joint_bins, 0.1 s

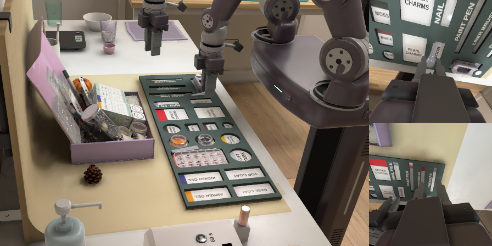R joints 13 18 23 103 -1 37 -29, 417 -272 129, -1 -1 -100, 30 -96 0, 30. L joints -55 27 29 96 1 29 55, 274 -123 55, -2 1 -100, 2 -100 -1, 23. Torso joints 630. Base. Camera 694 1006 674, -26 -81 -52, -96 25 9

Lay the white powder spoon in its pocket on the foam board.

128 128 128 128 128 128 128 81 127 129 128 127 128 128 129 57 128 128 128 128
